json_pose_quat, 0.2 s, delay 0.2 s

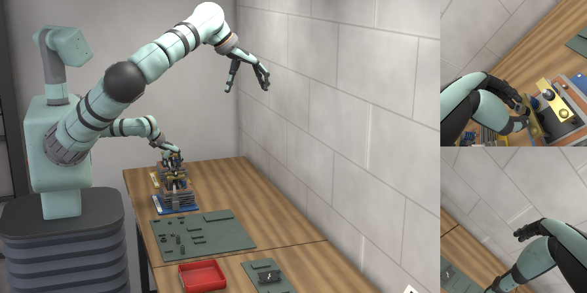R 484 -282 1464, 0 0 -100, 100 0 0, 81, tips 13 -10 103, 18 89 104, 3 90 105. L 376 391 1024, -1 -1 -100, -98 -18 1, 21, tips 13 -22 104, 20 -56 106, 5 -56 105. Base. Camera 85 -1639 1756, 22 93 -30, 97 -24 -3
{"right": {"position": [0.484, -0.282, 1.464], "rotation": [0.000, 0.707, 0.707, 0.000], "gripper": 0.081, "thumb": [0.013, -0.010, 0.103], "index": [0.018, 0.089, 0.104], "middle": [0.003, 0.090, 0.105]}, "left": {"position": [0.376, 0.391, 1.024], "rotation": [0.007, 0.768, -0.640, -0.002], "gripper": 0.021, "thumb": [0.013, -0.022, 0.104], "index": [0.020, -0.056, 0.106], "middle": [0.005, -0.056, 0.105]}, "base": [0.000, 0.000, 0.000]}

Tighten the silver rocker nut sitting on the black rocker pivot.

{"right": {"position": [0.485, -0.283, 1.464]}, "left": {"position": [0.378, 0.391, 1.026], "rotation": [0.002, 0.942, -0.335, 0.001], "gripper": 0.022, "thumb": [0.013, -0.023, 0.104], "index": [0.020, -0.056, 0.105]}}
